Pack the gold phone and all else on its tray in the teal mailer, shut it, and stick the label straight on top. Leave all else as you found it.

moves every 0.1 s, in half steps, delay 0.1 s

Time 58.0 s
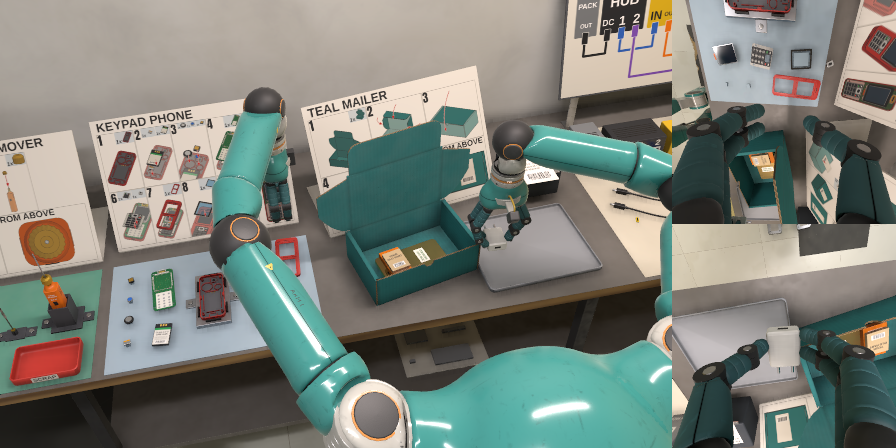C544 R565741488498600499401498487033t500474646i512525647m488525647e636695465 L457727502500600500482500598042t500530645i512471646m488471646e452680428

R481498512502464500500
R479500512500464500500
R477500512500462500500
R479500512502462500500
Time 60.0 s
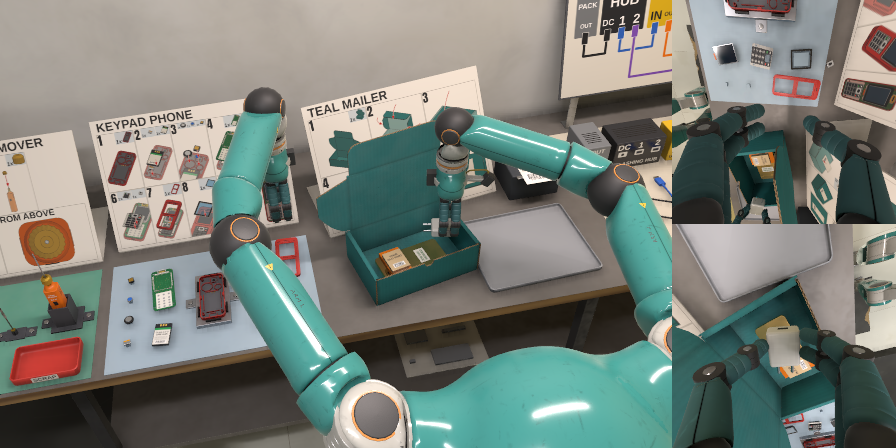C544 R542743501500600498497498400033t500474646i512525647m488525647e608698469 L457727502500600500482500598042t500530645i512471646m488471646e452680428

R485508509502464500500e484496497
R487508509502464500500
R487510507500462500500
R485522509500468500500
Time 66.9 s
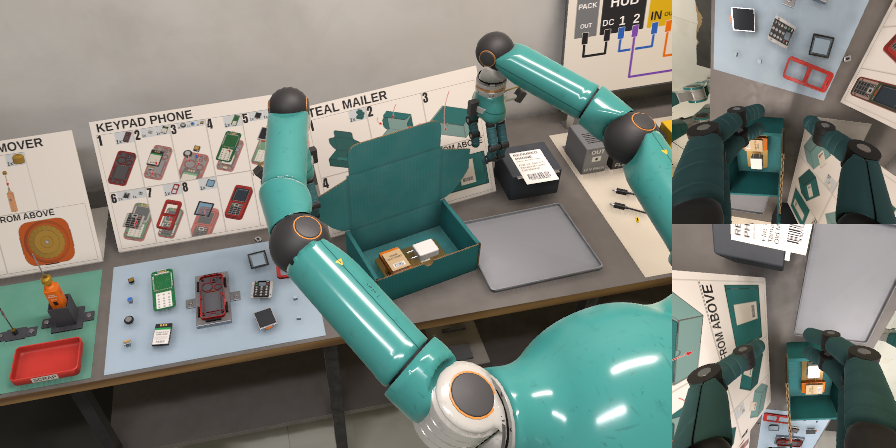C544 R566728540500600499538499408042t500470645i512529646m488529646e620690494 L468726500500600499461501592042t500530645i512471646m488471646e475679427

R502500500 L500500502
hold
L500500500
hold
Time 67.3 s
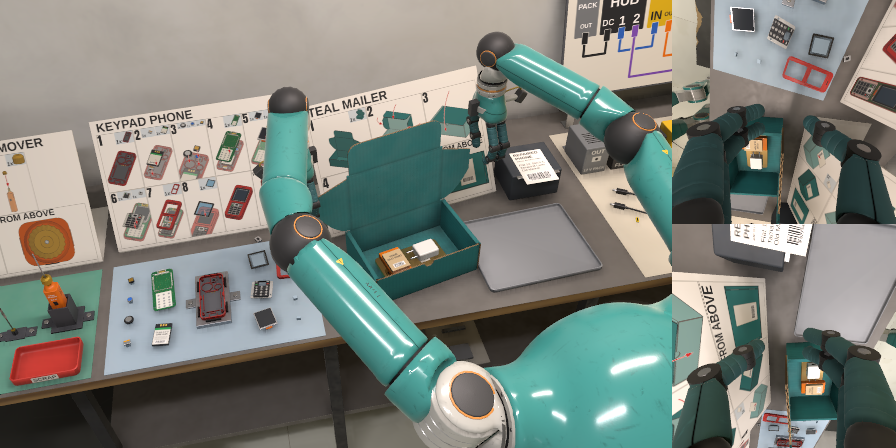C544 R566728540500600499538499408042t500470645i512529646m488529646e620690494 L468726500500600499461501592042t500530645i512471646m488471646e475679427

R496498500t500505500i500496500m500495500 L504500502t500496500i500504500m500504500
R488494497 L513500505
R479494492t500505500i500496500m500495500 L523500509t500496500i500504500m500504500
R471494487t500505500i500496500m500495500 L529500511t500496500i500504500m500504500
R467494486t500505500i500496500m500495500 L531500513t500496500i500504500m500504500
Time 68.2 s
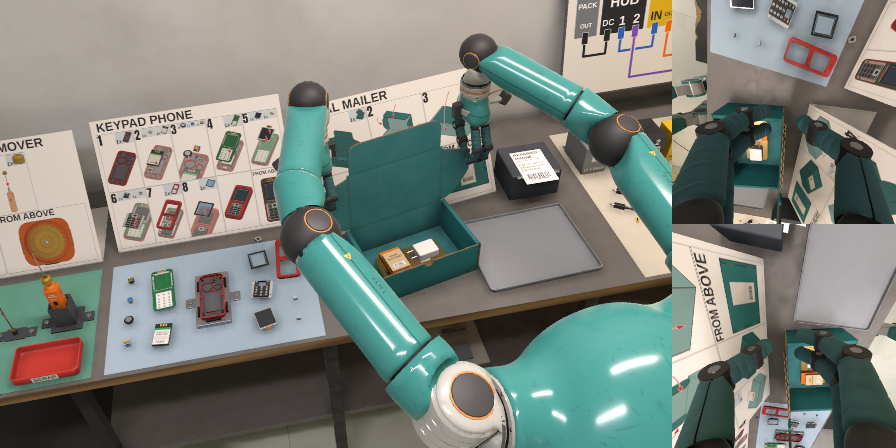C544 R557727537500600499538499408022t500480645i512521646m488518646e612689491 L477726503500600499461501592026t500522645i512479646m488479646e479679430

Rt500505500i500496500m500495500 Lt500496500i500504500m500504500
Rt500505500i500496500m500495500 Lt500496500i500504500m500504500
Rt500505500i500496500m500495500 Lt500496500i500504500m500504500
Rt500505500i500496500m500495500 Lt500496500i500504500m500504500
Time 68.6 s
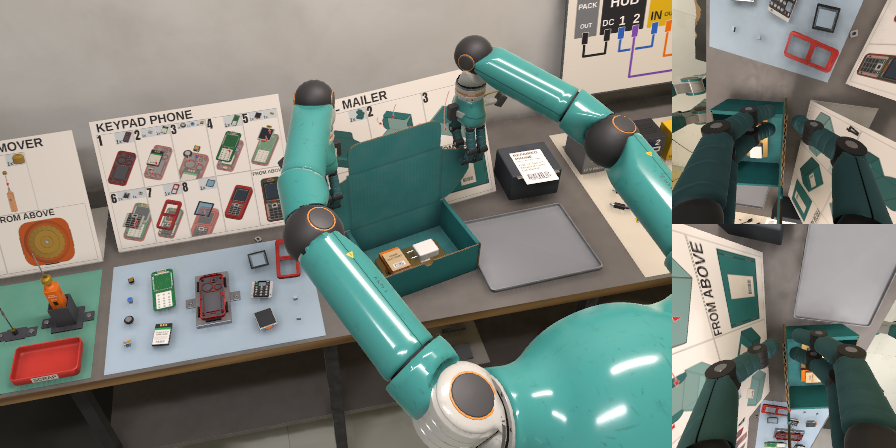C544 R555727536500600499538499408011t500486645i512516646m488513647e610689491 L479726504500600499461501592016t500517645i512483646m488483646e480679431

Rt500505500i500496500m500495500 Lt500496500i500504500m500504500
R500500498500504500500t500505500i500496500m500498500 L500500500500496500500t500496500i500504500m500504500
R502500496500512500500t500500501i500496500m500501500 L502500496500490500500t500496500i500504500m500504500
R503500490500520500500t500499499i500496500 L505500490500480500500t500496500i500504500m500504500
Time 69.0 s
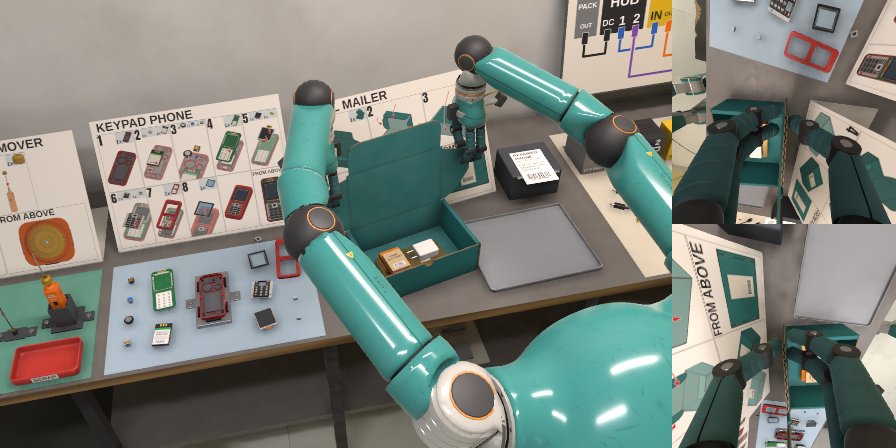C544 R555727536500600499537499407002t500491646i512512646m488509647e611689491 L479726504500600499460501592007t500512645i512488646m488488646e480679431

R504500486498530500500t500499499i500496500m500500499 L507500487500468500500t500496500i500504500m500504500
R504500482498538500500i500495500 L510500485500462500500t500501500i500504500m500504500
R504500482500538498500i500498500e520498504 L510500485500462500500i500504500m500499500
R502500482500538498500t500510496i500494497m500492497e518496502 L512500485500462500500t500494498i500502499m500503499
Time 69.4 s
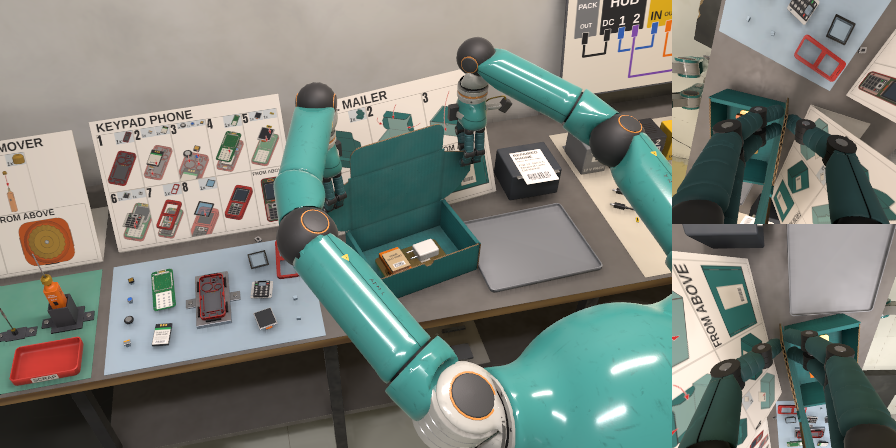C544 R556727533500600499517499401002t500490645i512507646m488511647e614690492 L481726502500600499442501581001t500510646i512493646m488491647e477678428

R500498480500538500500t500519490i500488493m500484493e516498504 L513500487500462500500t500483492i500508495m500510495
R498498480498540500500t500526485i500484491m500479490e512500501 L515498490500462502500t500475487i500514492m500518492
R496500481498538500500t500524486m500479490 L517500490498462500500t500475485i500515492m500521490
R492498481500538500500 L519498490500462500500m500520490
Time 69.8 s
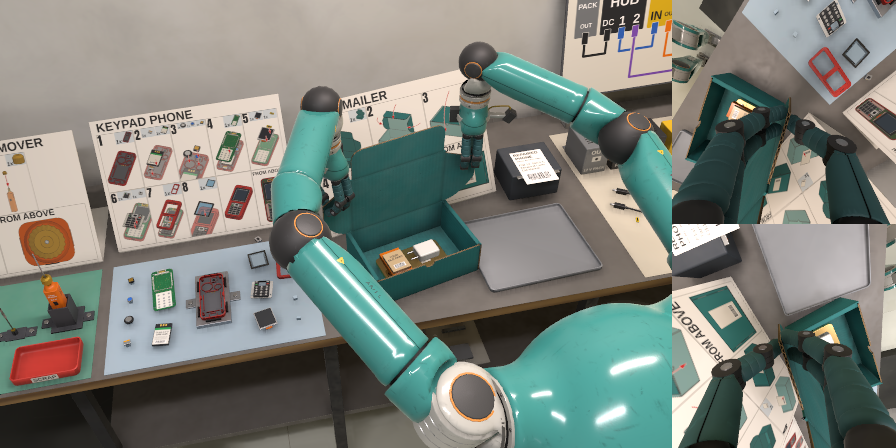C544 R557727529501600499487499401000t500492645i512504645m488510646e618689493 L483726499500600499421500561000t500509645i512496645m488491646e475676425

R490500481500538500500 L519500492500462500500
R490498481500538502500m500481491 L519498494500460500500i500515492m500518491
R490498481500538502500 L521500494500462500500
R492498485498530500500 L518500498500470500500
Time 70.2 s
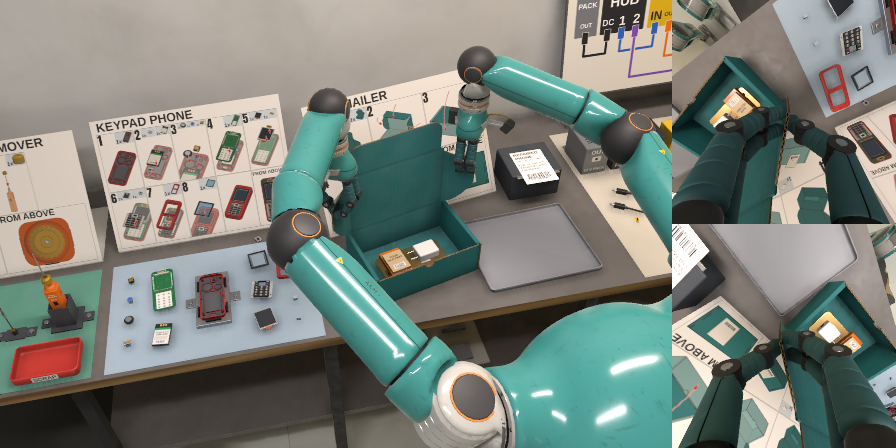C544 R555727525501600499460500409000t500492645i512504645m488508646e619690493 L486726497500600499406500535000t500508645i512496645m488493646e475675424

R493498493498514500500 L510498499
hold
hold
hold
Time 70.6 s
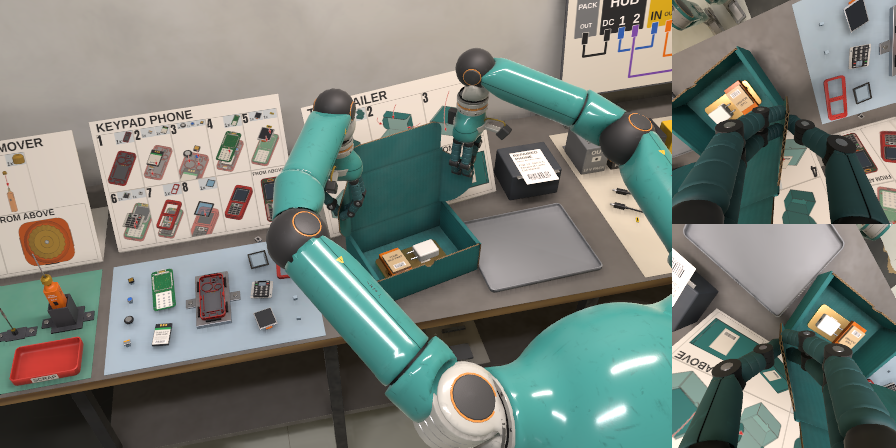C544 R554727524501600498447499415000t500492645i512504645m488508646e618690493 L488726496500600498403500522000t500508645i512495645m488493646e475674424

R495498493500516500500 L510498501500484500500
R489498487500532500500 L518498500500468500500e508488499
R486498484500538500500 L522500500502462500500
R484498484500538500500e490494497 L522498500502462500500
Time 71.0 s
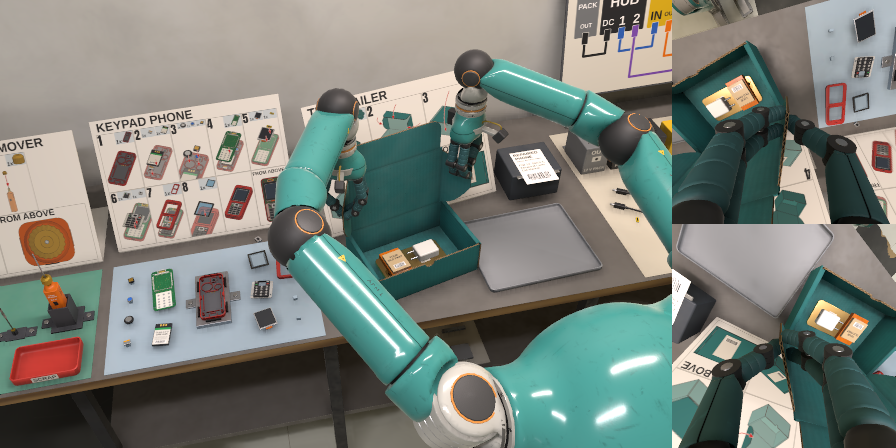C544 R553727522501600498435499424000t500492645i512504645m488508646e618690493 L490726496500600498400500507000t500508645i512495645m488493646e476673424

R483498486500538500500e494492495 L522498502500462500500
R483498488502538500500 L522500502500464500500
R483500486504536502500 L522502500504464500500
R486504482508536505500 L521504496508464501500
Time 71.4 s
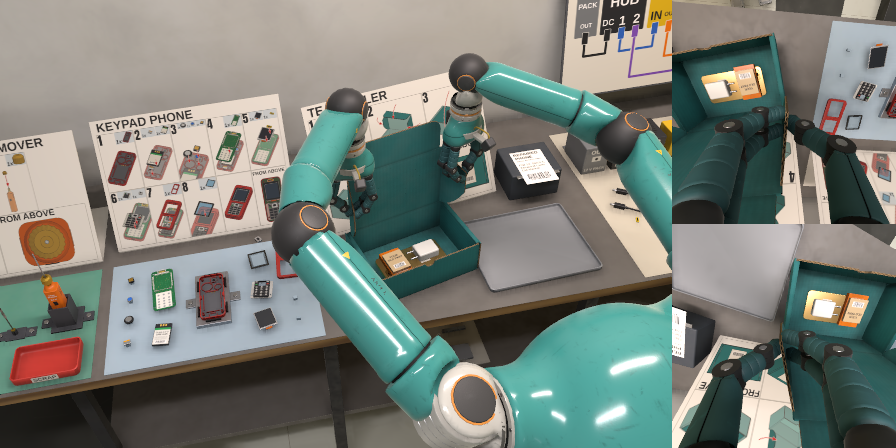C544 R550727519501600499416500446000t500492645i512505645m488508646e616689493 L495726496500600499402500478000t500508645i512495645m488494646e477671424

R492508477513532507500 L521510488518470504500
R499512472521524510500 L522516480526478505500
R505518468527516513500 L521522474530486503500
R508522467529510515500 L517526472532492503500
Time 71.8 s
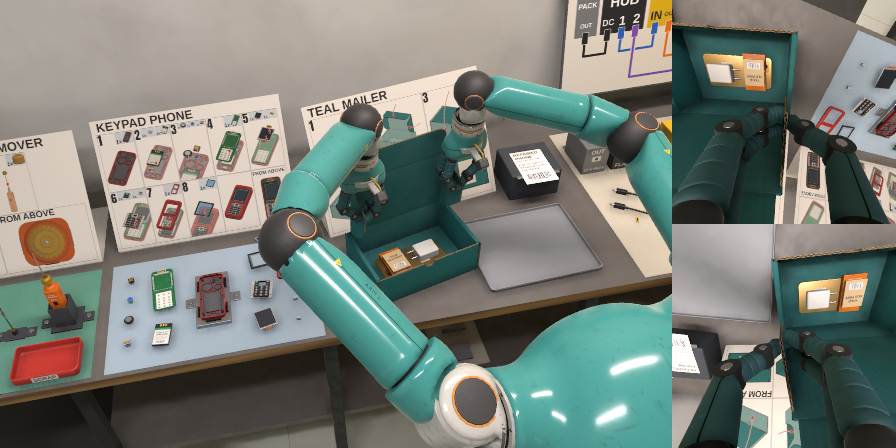C544 R549729514496599513406500465000t500492645i512505645m488508646e621690494 L499728493497599513409502458000t500508645i512495645m488494646e473669418

R509526469531504515500 L513532469534498506500
R511530471531500513500e544504505 L511536471535502508500e479502468
R511534473533498514500 L511540471535504508500e469504450
R511534477531498511500 L511542475534508506500e468520458
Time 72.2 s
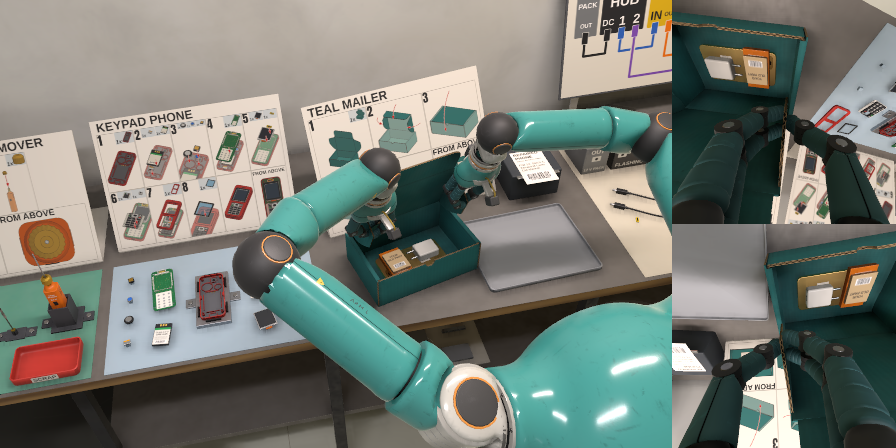C544 R551735508485592536405498468000t500492645i512505645m488507646e632692496 L502733488491592538410509458000t500508644i512494645m488494646e465668406

R508526483521498508500 L516538482522510504500i500518491m500515492e464558484
R503512492511498505500 L511522493512506503500e460588502
R502508496508498503500t500524486m500484492 L498516496510502503500e462600502
R502506496508500501500 L494516495508502503500e472578497
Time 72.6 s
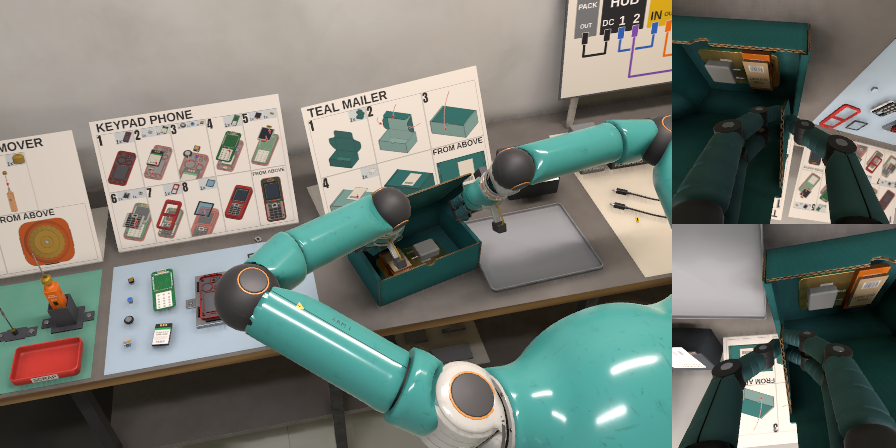C544 R552740505479585549406497466000t500492645i512505645m488507646e636694496 L504738485490584553408512463000t500508644i512493645m488495645e458678401

R502508496508500501500 L496516496508502503500e482562498
R502510496508498501500 L500516498508504503500e488548499
R503510494508498503500 L500518498508504505500e488546499
R503508494510498503500e502504500 L498518498508504505500e490548497
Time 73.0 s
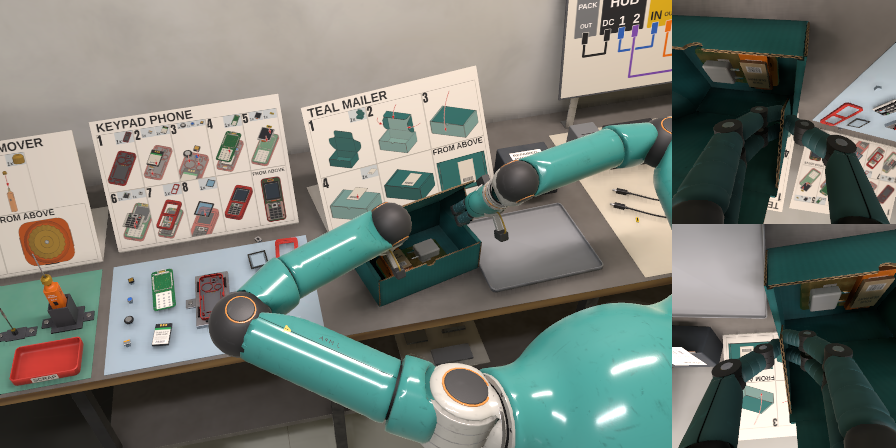C544 R553742504478581554406498465000t500492645i512505645m488507646e637695496 L503740483490580559407513466000t500508644i512493645m488494645e453692400

R505520492516496504500e502506500 L499528494515506508500e489566491
R507528493524496505500 L499536490523508511500t500477487i500520490e486580480
R507532493524496503500 L499540490521510510500e488568477
R507522495518496502500i500482491 L497530494515508510500e494542481
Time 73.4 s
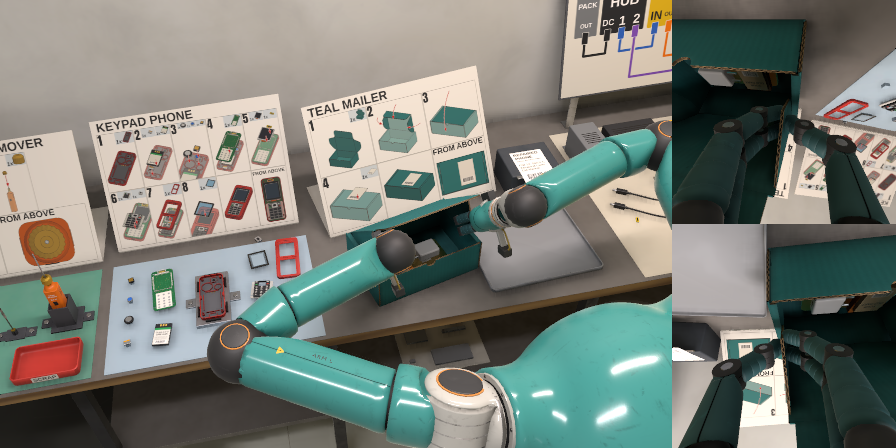C544 R554747503474572564408500462000t500492645i512506646m488507646e637697497 L503745482488571569405512472000t500507644i512494645m488494645e451704397

R504506498508496501500 Le499522492
R502496502498498498500 L498506502496502502500
R499484506489500493500 L495492508484498498500e504504517
R499470510479500490500 L493480511474496495500e509496529
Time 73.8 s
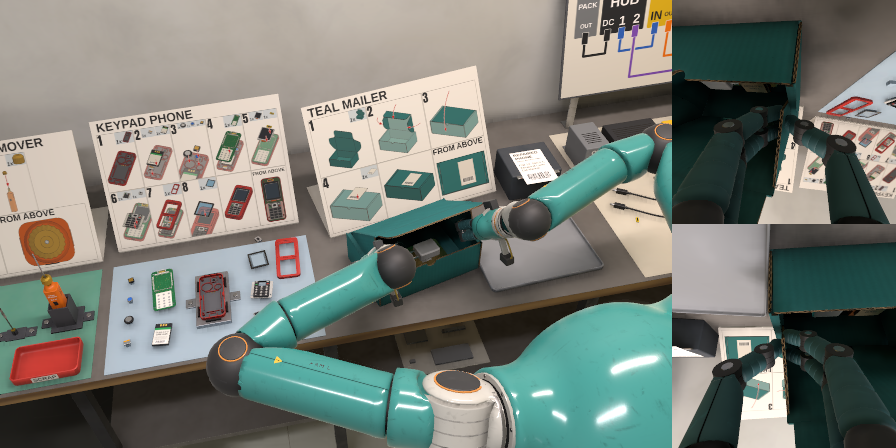C544 R554748503472569566409502460000t500493644i512506646m488507646e637699497 L503746481488569572404510475000t500507644i512493646m488493645e450709395

R496464514473500489500 L493472513472496495500i500521489
R496466514475500489500 L492472515472498495500
R499478508483500492500 L495482510480498496500
hold
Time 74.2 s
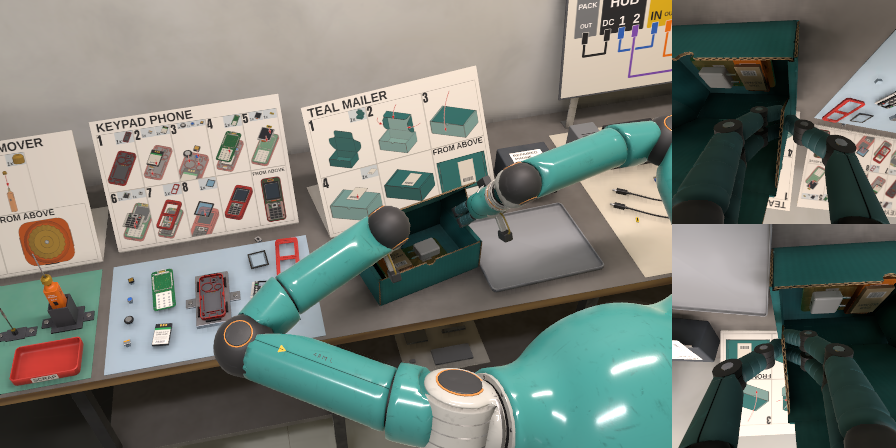C544 R554741505478582553409502460000t500493645i512506646m488507646e638694496 L502740483490581558405509471000t500507644i512493646m488493645e452707402

R500496500i500481489m500485493 L498502502
hold
Rt500519490i500484492m500488495 Lt500482490i500517491m500513494
R500498500500496500500t500507496i500494497m500495498 L498504500500504502500t500493497i500507497m500505498
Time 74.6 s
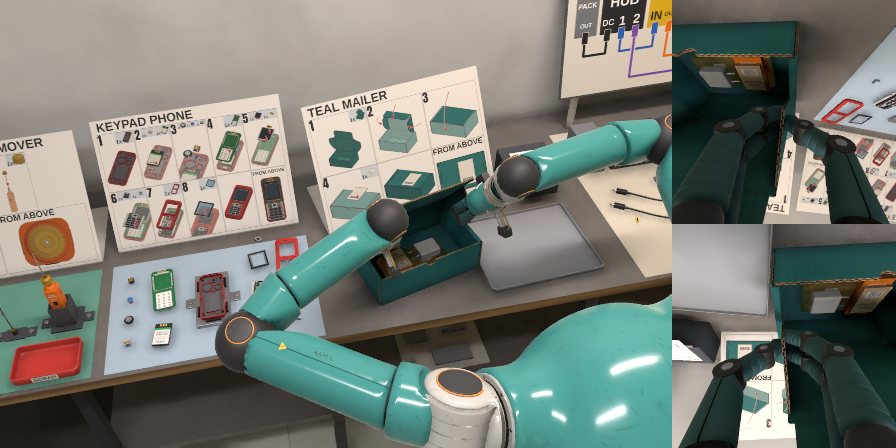C544 R554741505478583552409502460000t500493645i512506646m488507646e638693496 L502740483490582556405509470000t500507644i512493646m488493645e453706403

R502498498500492500500t500499500i500501500m500501500 L498502498500508502500t500501500i500499500m500499500
R502498498500492500500t500498500i500502500m500502500 L498502498498510500500t500502500i500498500m500498500
R502498496500492500500t500497500i500503500m500503500 L500502498498510500500t500503500i500497500m500497500
R505490490500488500500t500497500i500503500m500504500 L503492488500512500500t500504500i500497500m500496500
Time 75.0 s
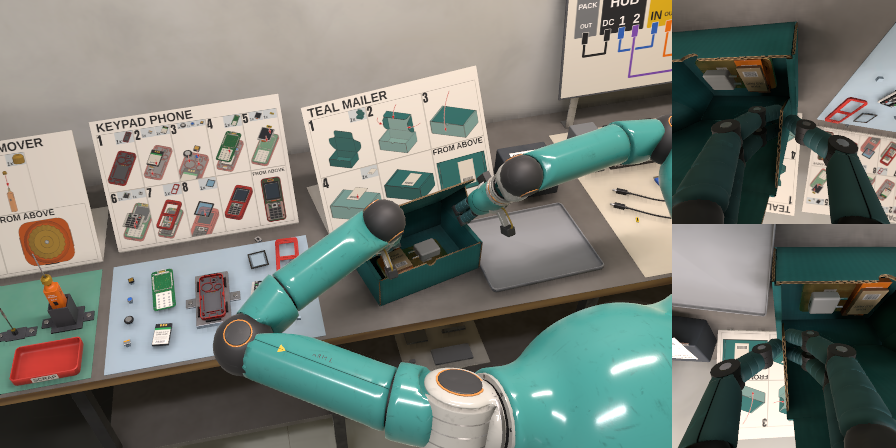C544 R554740505476583551411502455002t500490645i512509646m488509646e639693496 L502740483493582556404509475002t500510645i512491646m488491646e452706401

R512480483500484500500t500489500i500511500m500510500 L504480478500516500500t500512500i500488500m500488500
R517470476500478500500 L507472471500520500500t500514501i500486501m500486501
R523470476498476500500m500507500 L506470466500522500500
R539474494489482507500 L492470465504524502500i500494500
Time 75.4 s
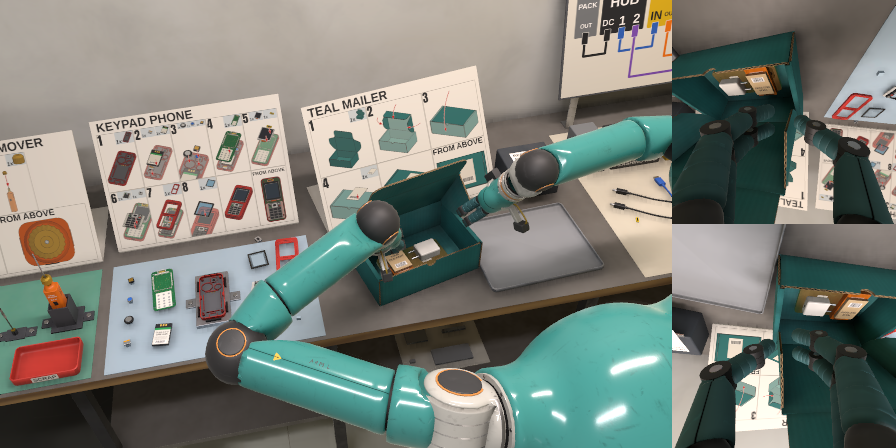C544 R556736501469583547418501443020t500480645i512518646m488518646e645692495 L504735478500582557401508488025t500522645i512479647m488480646e450704396

R557482514478490514500 L474470465508526505500m500497500
R563490527470496515500e608502468 L458470465511530505500
R557496532468498517500 L447470466513532505500
R542500541468498519500 L449464472515532508500
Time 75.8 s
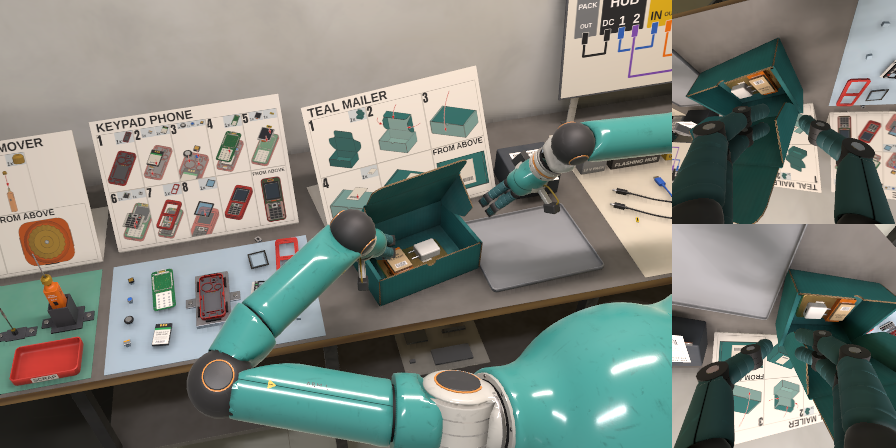C544 R568732503458586530423484439024t500479645i512520646m488520646e664691490 L497728470509578561401504509032t500525646i512476646m488476646e447698379

R527506551468498519500 L458454481515532508500
R509512565468498519500 L470444495515532508500
R494520572468498517500 L479436506515532508500
R482524574468498517500 L489434513515532510500
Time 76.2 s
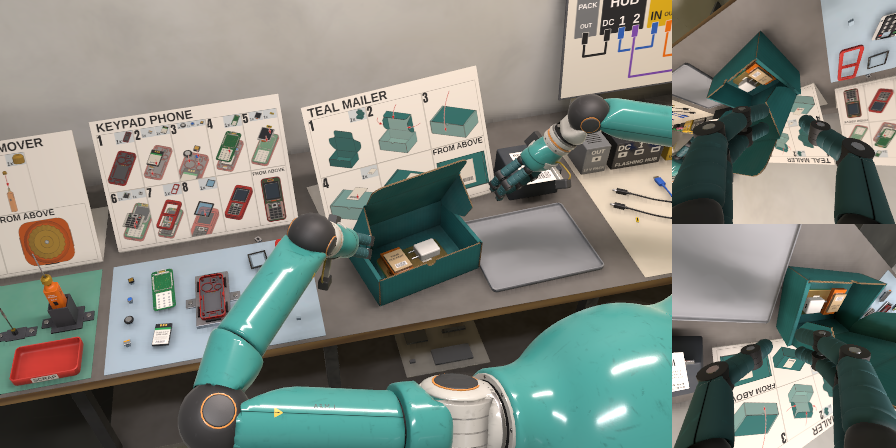C544 R572734515446584509427459445024t500479645i512520646m488520646e674695486 L489717467520572567406496532033t500525646i512476646m488476646e450689361

R473526578468498519500 L496432518515534510500
R471526577468498519500 L508440523515534508500
R472528575468498517500e430540529 L519450526517532508500e492512537
R472528571470498517500 L527462527515532508500e493514542
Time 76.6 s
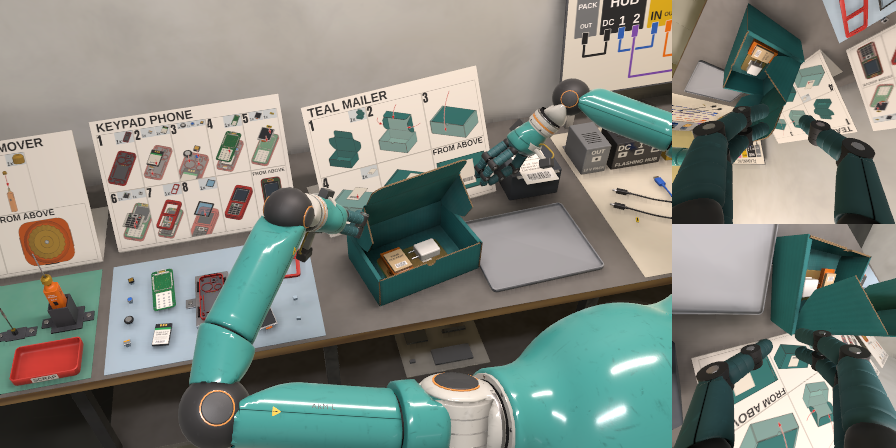C544 R567740530435575487435437457024t500479645i512520646m488520646e665705492 L490703471532566568417485554033t500525646i512476646m488476646e449689364

R471526567472500517500 L535470528515530508500
R470528553474500513500 L541480529513528507500
R468524539479500512500 L545486527513526507500
R463528526481500512500 L549492528513524507500
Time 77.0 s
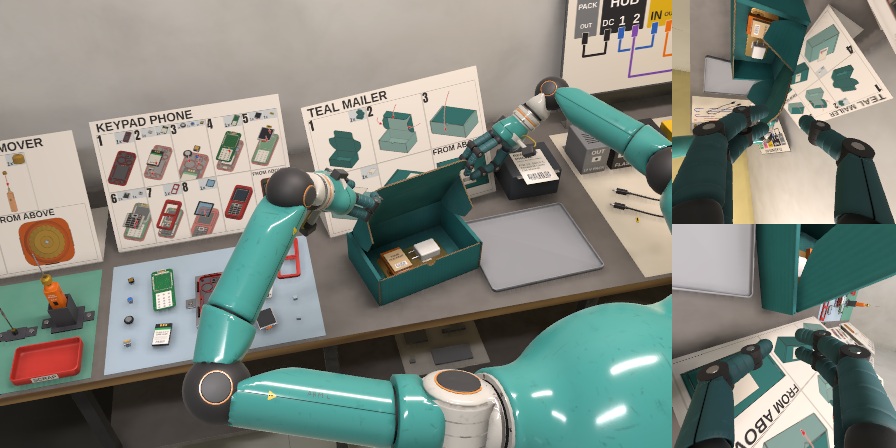C544 R560745542428563471444422471024t500479645i512520646m488520646e645713497 L498697477543561566432474568033t500525646i512476646m488476646e448693374

R443538506487500507500 L557496532513526507500
R425548488 L565498535515530508500
R424546476 L565500535515532508500
R435538469 L563500533513530507500
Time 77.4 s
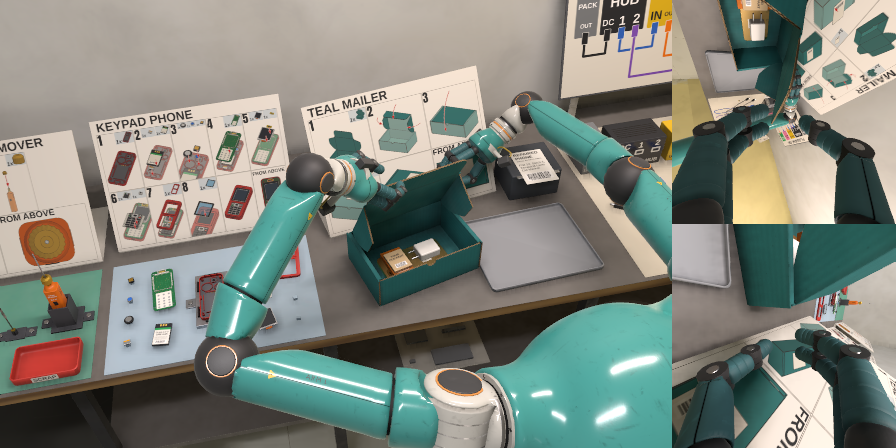C544 R546754542425557466448418477024t500479645i512520646m488520646e627718496 L511696484553557562449462578033t500525646i512476646m488476646e449698388

R455526473 L552500526511522505500
R470516479e506506497 L536500518510516503500
R478510481 L517500510
R482508482
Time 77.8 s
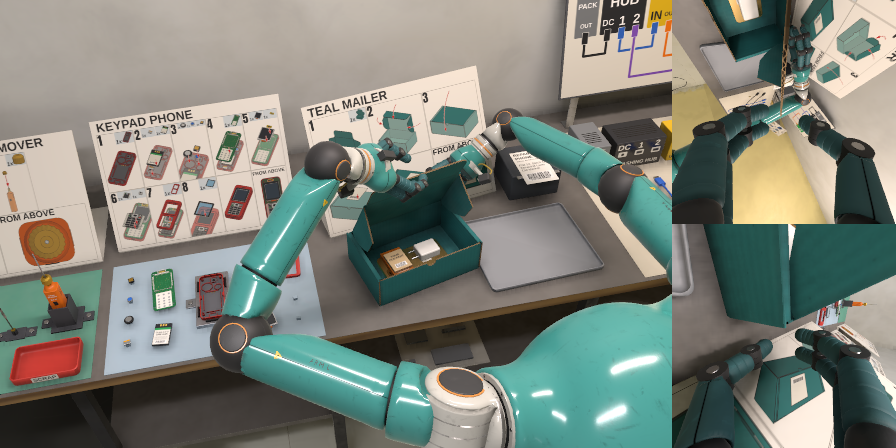C544 R537759536425558467447418476024t500479645i512520646m488520646e624722495 L521696489560555558463455581033t500525646i512476646m488476646e452702400

R484508480 L500500500500500500500
R486506482
L500500500
R498502498
